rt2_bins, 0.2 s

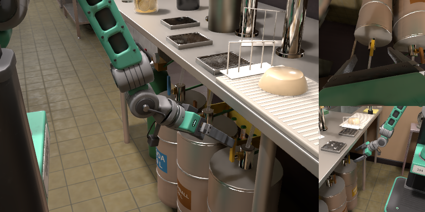R 96 -542 634, 9 -77 -63, 89 34 -29, 110. Camera -680 -205 1174, 86 -20 -46, -24 -97 -3

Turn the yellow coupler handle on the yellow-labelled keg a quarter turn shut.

0 129 120 126 129 119 122 93
